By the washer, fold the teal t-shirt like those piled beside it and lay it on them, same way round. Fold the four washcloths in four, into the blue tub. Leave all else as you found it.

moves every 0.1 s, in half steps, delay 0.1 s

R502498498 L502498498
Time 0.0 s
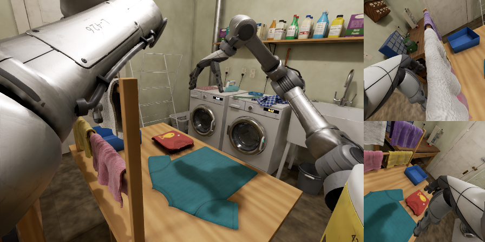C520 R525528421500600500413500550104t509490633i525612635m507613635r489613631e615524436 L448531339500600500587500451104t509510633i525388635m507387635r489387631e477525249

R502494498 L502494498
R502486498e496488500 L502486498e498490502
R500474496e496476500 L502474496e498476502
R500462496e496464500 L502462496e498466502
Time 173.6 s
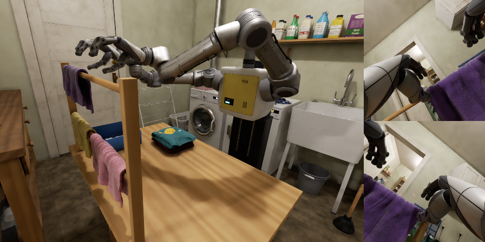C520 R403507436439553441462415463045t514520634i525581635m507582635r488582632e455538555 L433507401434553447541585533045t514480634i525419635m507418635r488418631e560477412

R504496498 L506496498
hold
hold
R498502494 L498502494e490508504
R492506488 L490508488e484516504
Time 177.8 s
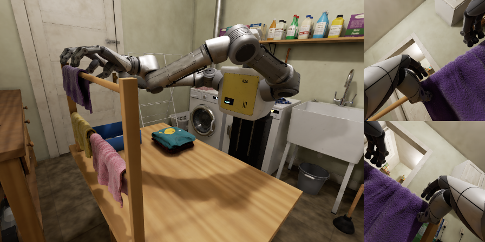C520 R392515427438553442462415464045t514521634i525581635m507582635r488582632e455544544 L422515392434552446541585533045t514480634i525419635m507418635r488418631e552489413

Rt501506500i500496500m500496500r500496500 Lt501495500i500503500m500504500r500504500
Rt501507500i500495500m500495500r500495500 Lt501494500i500504500m500505500r500505500
Ri500495500m500495500r500494500 Lt501495500i500504500m500505500r500505500
Rt501505500i500495500m500495500r500494500 Lt501495500i500504500m500505500r500505500
Rt501504500i500495500m500495500r500494500 Lt501496500i500504500m500505500r500505500
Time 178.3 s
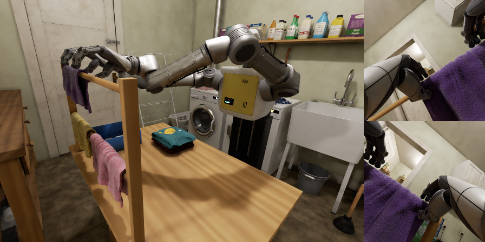C520 R392515427438553442462415464033t515527634i525576635m507577635r488576632e455544544 L422515392434552446541585533035t515474634i525423635m507423635r488423631e552489413

Rt501504500i500495500m500495500r500494500 Lt501496500i500504500m500505500r500505500
Rt501504500i500495500m500495500r500494500 Lt501496500i500504500m500505500r500505500
Rt501504500i500495500m500495500r500494500 Lt501496500i500504500m500505500r500505500
Rt501505500i500495500m500495500r500494500 Lt501496500i500504500m500505500r500505500
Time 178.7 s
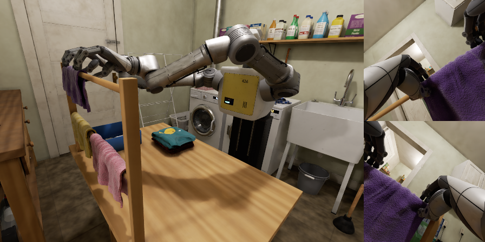C520 R392515427438553442462415464022t515531634i525570636m507570635r488568632e455544544 L422515392434552446541585533024t515469634i525428635m507430635r489430631e552489413

Rt501505500i500494500m500495500r500494500 Lt501495500i500504500m500505500r500505500
Rt501506500i499494500m500494500r500493499 Lt501495500i500504500m500505500r500505500
Rt501503499i499492499m500494499r500492499 Lt501494499i500504500m500506499r500505500
Ri499491499m500493499r500492499 Lt501497499i500505500m500507499r500506500
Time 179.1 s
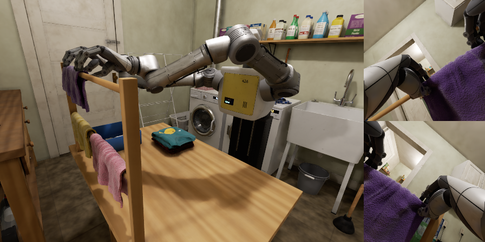C520 R392515427438553442462415464019t515532636i525567637m507567637r488564632e455544544 L422515392434552446541585533019t515468635i525432635m507433636r488435632e552489413

Ri500496499m500492499r500498499 Li500505500m500508499r500507499
Li500506500m500502499r500507499
Rt501508499i499493498m499496498r500495498 Li500507499r500503499
Rt501512497i499490497m499495497r500496499 Lt501496499i500508499
